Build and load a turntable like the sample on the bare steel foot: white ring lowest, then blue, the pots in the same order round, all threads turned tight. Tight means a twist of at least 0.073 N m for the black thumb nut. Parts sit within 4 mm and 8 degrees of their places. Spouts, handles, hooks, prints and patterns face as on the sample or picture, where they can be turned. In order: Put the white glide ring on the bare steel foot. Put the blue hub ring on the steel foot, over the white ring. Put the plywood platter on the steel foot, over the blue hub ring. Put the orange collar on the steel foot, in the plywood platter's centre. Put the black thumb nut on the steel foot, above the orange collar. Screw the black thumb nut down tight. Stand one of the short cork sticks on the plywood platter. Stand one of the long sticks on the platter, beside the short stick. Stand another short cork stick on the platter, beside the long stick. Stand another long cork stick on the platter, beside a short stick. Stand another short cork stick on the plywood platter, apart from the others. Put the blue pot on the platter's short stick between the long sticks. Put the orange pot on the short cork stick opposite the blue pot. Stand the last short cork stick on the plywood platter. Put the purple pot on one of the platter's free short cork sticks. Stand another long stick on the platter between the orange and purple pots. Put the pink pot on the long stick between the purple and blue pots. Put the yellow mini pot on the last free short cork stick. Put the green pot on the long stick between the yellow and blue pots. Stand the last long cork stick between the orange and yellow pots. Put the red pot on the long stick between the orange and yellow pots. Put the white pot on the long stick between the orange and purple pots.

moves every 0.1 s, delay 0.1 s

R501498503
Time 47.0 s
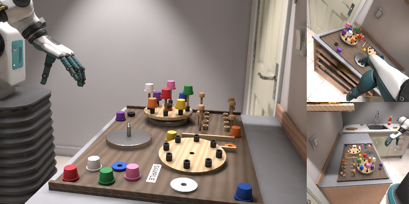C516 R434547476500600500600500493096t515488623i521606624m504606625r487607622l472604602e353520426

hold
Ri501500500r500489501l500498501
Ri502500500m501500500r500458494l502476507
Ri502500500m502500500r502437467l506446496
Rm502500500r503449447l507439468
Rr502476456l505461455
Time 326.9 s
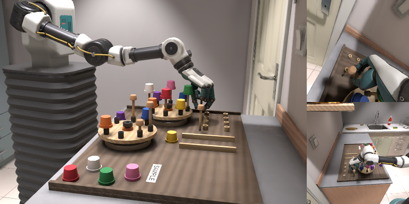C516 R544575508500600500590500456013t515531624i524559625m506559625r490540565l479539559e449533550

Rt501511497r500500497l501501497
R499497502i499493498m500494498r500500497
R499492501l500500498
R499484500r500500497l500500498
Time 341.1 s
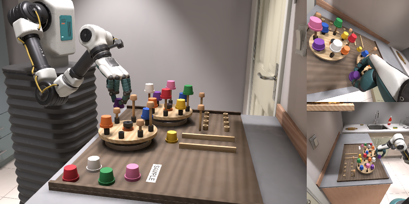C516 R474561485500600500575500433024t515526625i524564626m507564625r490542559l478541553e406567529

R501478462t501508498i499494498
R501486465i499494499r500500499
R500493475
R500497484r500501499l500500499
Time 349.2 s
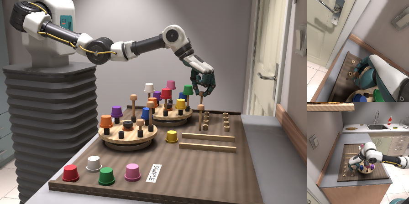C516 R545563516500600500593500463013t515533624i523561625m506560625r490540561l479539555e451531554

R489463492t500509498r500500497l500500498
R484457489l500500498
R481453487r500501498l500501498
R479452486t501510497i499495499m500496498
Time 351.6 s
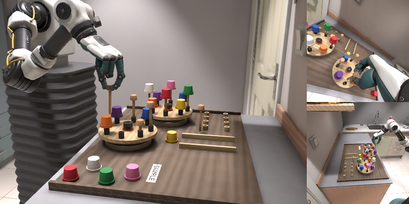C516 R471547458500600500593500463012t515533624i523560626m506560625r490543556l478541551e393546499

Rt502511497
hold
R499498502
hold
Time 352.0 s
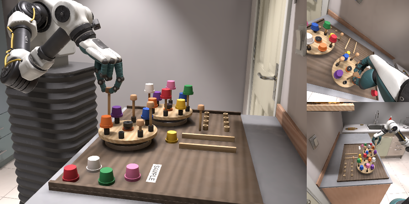C516 R471548458500600500593500463012t515533625i523560626m506560625r490543556l478541551e393546499

hold
hold
R496500500501500499500
R493503500
R492503500502500499500
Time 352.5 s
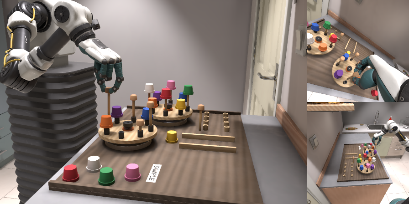C516 R470549457500600501593500463012t515533625i523560626m506560625r490543556l478541551e389546498

R493502500502500498500
R496502500
R498501501
R500501502
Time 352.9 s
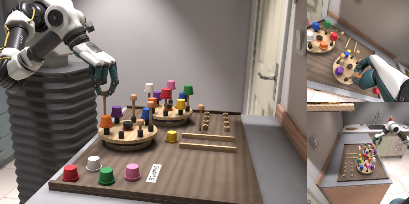C516 R467551457502600503593499463012t515533625i523560626m506560625r490543556l478541551e384545496

R500501502
R499502501
R499502501
R499502501
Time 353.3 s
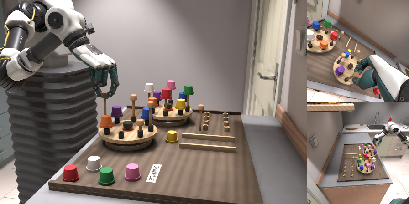C516 R467552457502600503593499463012t515533625i523560626m506560625r490543556l478541551e383546497

R500502502
R500501502
R500500502
hold
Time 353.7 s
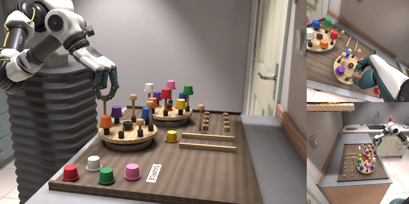C516 R467553457502600503593499463012t515533625i523560626m506560625r490543556l478541551e383546497

hold
hold
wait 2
R500499501t502515495i499492497m499494498
R499500500501500499500t503516494m499493497
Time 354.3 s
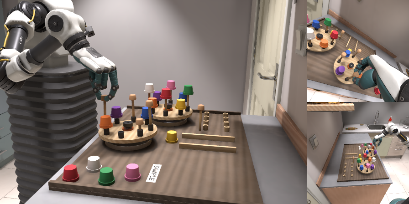C516 R467554457502600503593499463012t515533625i523560626m506560625r490543556l478541551e383546497

R496502500500501497500t503518494i499490497m500492497
R493503502499501494500m500492497
R492504503499500493500
R493505503499500494500
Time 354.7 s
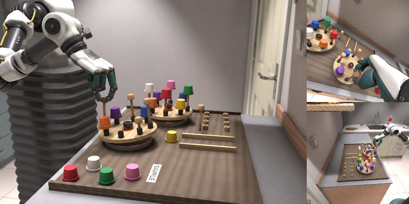C516 R466555457509600502592493462011t516534624i524560626m506560625r490543556l478541551e372543495

R496506503500500496500
R500508502
R502509501
hold
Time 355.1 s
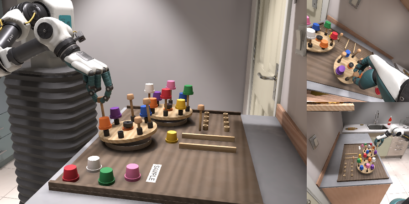C516 R465555458514599501592487463011t516534624i524560626m506559625r490543556l478541551e367541494

R501508500
hold
hold
R501508501
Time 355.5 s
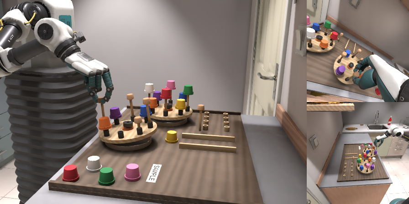C516 R465556457514599501592487463011t516534624i524560626m506559625r490543556l478541551e367541494

Rt502520493i497489496m500492497
R501510501t503524491i497486495m500490496
R502513501t503525490m500489495
R502515501i498487495m499489495
R503517501
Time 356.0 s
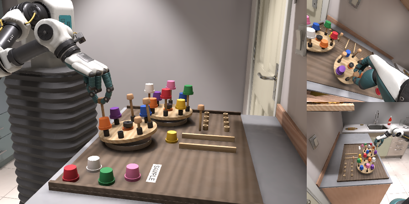C516 R465556458515599501592487463011t516534624i524560625m507559624r490543556l478541551e367542494

R503519501
R502520500501500502500
R502521499
R502519499
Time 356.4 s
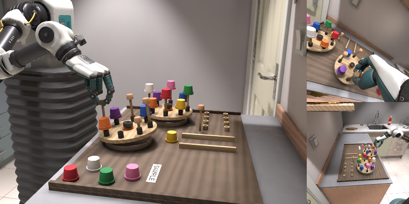C516 R465558458515599501592487463011t516534624i524560625m506559624r490543556l478541551e368544495

R502517500
hold
hold
R500512500
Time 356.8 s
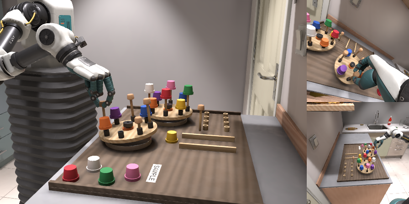C516 R466559458515599500592487463010t516534624i525560625m506559624r490543556l478541551e368544495

R499508500
R500505500
R500501501
R502499500501500504500
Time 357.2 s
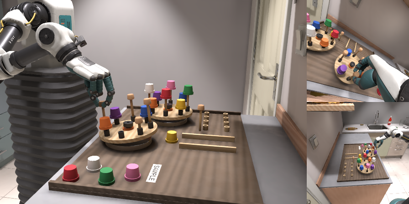C516 R465558457514599501592488463011t516534624i525560625m506559624r490543556l478541551e367543495

R504497500501500506500t502519493i498490497m500492497
R506495501501500507500t500507498i499497499m500497499
R506495502501500506500t500499500i500501500m500501500
R504495502501500504500t500497500i500503500m500503500
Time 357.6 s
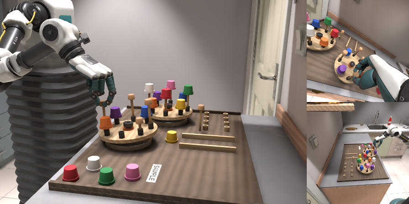C516 R467557457506600503593496463012t515533624i524560625m506560625r490543556l478541551e379547497

R501496501500500503500t500496500i500505500m500505500
R500497501t500491500i500510500m500511500r500498504l500500503
Ri499508500l500499503
Rt500495500i499504500m500505501r500498507l501498506
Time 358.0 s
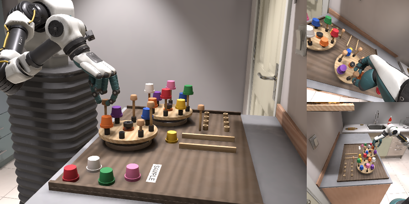C516 R467557457502600504593499463027t515526624i525568625m506568625r490542558l478541552e382547498

Rr500500504l500499504
R500497501t500496500i500503500m500503500r500500502l500500503
R501492499i500504500r500500502l500500502
R502487494r500500502
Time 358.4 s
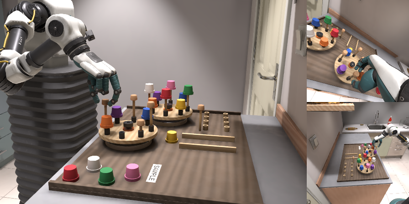C516 R468556457502600504593499463035t515522624i524572625m506572625r490541562l478540557e383547497

R505483483r500500502
R509482473499500500500r500500502l501500501
R512490467498500501500
R512499467498500501500r500499501
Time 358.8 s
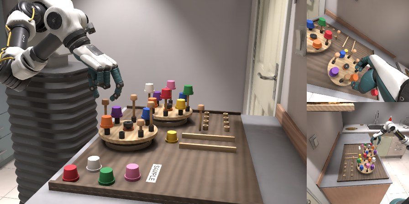C516 R471550447502600503593499463040t515520624i524574625m506574625r490541565l478540559e395542497

R508503475r500499501l500499501
R504504486498500500500
R501502495
hold
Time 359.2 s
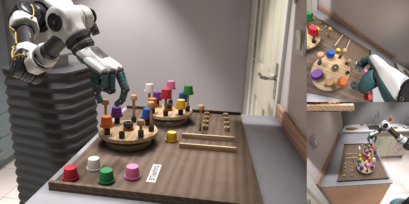C516 R474552437501600502593500463040t515520624i524574625m506574625r490540566l478539560e402539497

R499498501
hold
hold
B506495500
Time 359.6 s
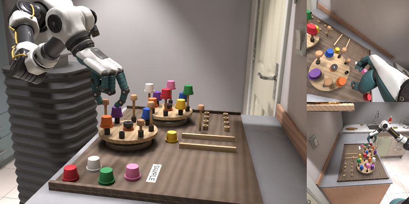C516 R474552437501600501593499463040t515520624i524574625m506574625r490540566l478539560e402539497

B516486500
B526477500
B533472500
B536470500
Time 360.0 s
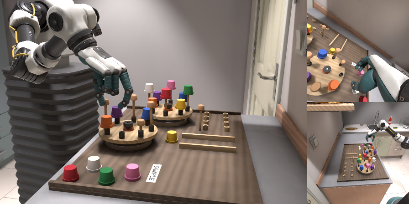C516 R479552426501600501593499463040t515519624i524574625m506574625r490540566l478539560e408538486

B535470500
B529475499
B519484499
B508493500
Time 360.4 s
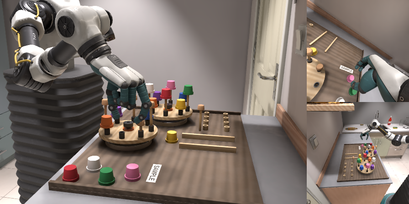C516 R488553409501600502593500463040t515520624i524574625m506574625r490540566l478539560e415539470

hold
hold
hold
hold
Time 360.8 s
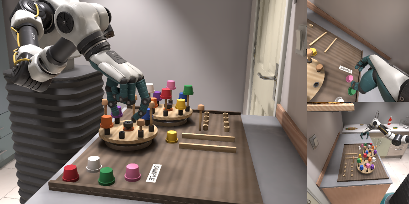C516 R487551411502600501593499463040t515519624i524574625m506574625r490540566l478539560e415539470

hold
hold
hold
hold
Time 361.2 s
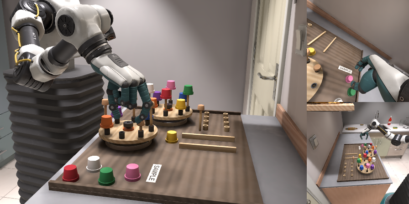C516 R488552410501600501593499463040t515519624i524574625m506574625r490540566l478539560e416539470

hold
R500503500
R501510496
R503519492
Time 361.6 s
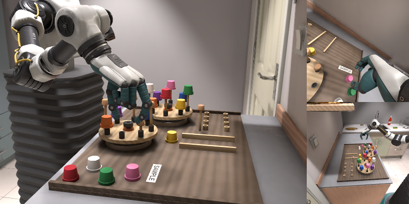C516 R488555409501600501593499463040t515519624i524574625m506574625r490540566l478539560e416539471

R504526490499500501500
R504530490
R503528490
R501521493499500500500
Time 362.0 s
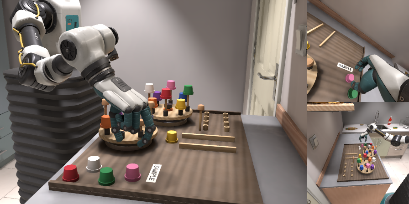C516 R490567404500600501593500463040t515520624i524574625m506574625r490540566l478539560e420539472

R500513496
R500505499
hold
R499497502
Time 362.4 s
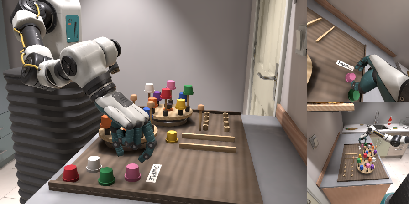C516 R490572402500600500593500463040t515519624i524574625m506574625r490540566l478539560e421539473

hold
hold
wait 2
R499505501
R500511501
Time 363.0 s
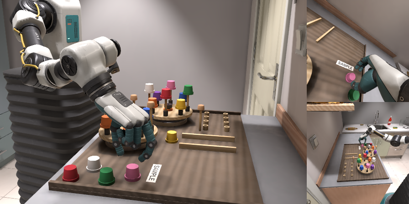C516 R490572402500600500593500463040t515519624i524574625m506574625r490540566l478539560e421539473

R500513501
R499512501
R499510502
R499507502t500505500i500495500m500496500
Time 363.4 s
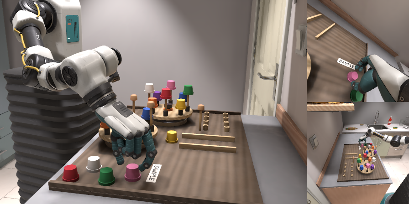C516 R490578402500600500593500463040t515519624i524574625m506574625r490540566l478539560e421541474

R499503502
R499501502i500495500m501496500
Rt500504500i500495500m501496500
Rt500504500i500495500m500496500
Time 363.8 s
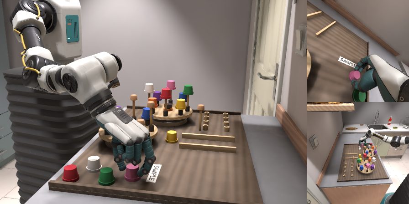C516 R490580402500600500593500463030t515524624i524569625m506570625r490540566l478539560e421541474

Ri500495500m500496500
Rt500499500i500499500m500496500
Rm500496500
Rt500505499i500497499m500499500r500500499
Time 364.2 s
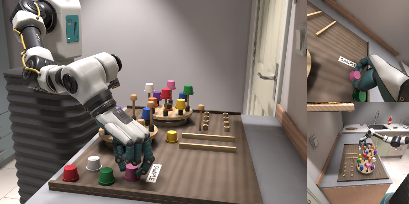C516 R490580402500600500593500463026t515525625i524565626m507566625r490540566l478539560e421541474

Rt500509498i499495499m500500499r500500497l501501498
Rt500507499i500497500
R500497502i499497499m500499499r500500497l501500497
R499493504t501505499r500500497l500500498
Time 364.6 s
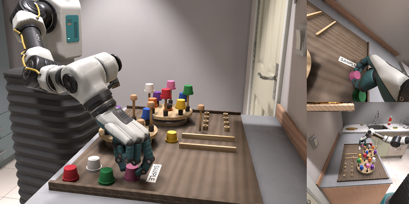C516 R490580402500600500593500463024t515526624i524565626m507567625r490540564l479540558e421541474

R498488508500498500500i499496499m500498500l500500498
R498480516500495500500r500501498l500501498
R498474526500493500500t501506499r500501498l500501498
R497470534500490500500m500497499
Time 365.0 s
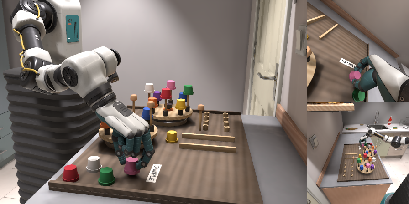C516 R490574407500600500595500467024t515526624i524565626m507566625r490540561l479540555e416544474

R497470540500489500500t501507499r500501498l500501498
R498470543500488500500i500495499
R497471544501487500500
R497473545501487500500r500501499l500500499
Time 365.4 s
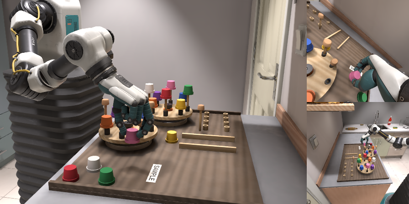C516 R489562423500600499599499484024t515527624i524565626m507566625r490541559l478541553e409547473

R497475546501487500500
R497477547501486500500
R497481548501486501500
R498483549501486501500
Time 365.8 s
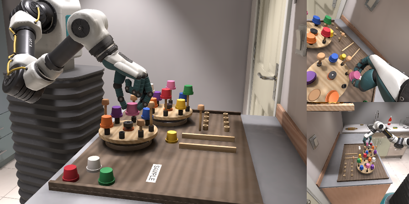C516 R488553443501600499600500504024t515527624i524564626m507566625r490542558l478541552e407548474

R498483549501486500500
R498486545501486500500t502507499m499497499r499500499
R498489541501488500500
R499492531500491500500
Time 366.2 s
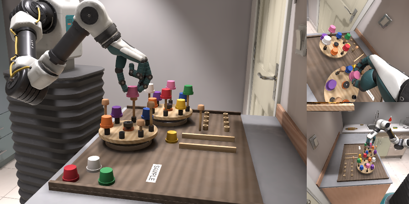C516 R487547463500600499597500524024t515526625i524564626m506566625r490542558l478541552e409551476

R499495520500494500500
R499497510
hold
hold
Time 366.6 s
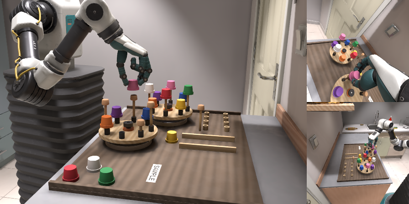C516 R487545470500600499595500531024t516526625i524564626m506566625r490542557l478541552e411552478

hold
hold
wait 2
R501502502
R501507502
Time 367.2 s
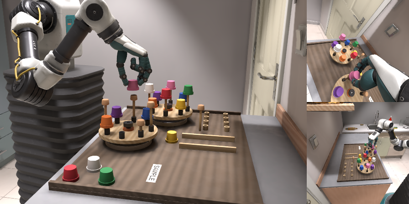C516 R487546470500600500595500531024t516526625i524564626m506566625r490542557l478541552e411553478

R500511502
R500512502
R500512502
R499512501
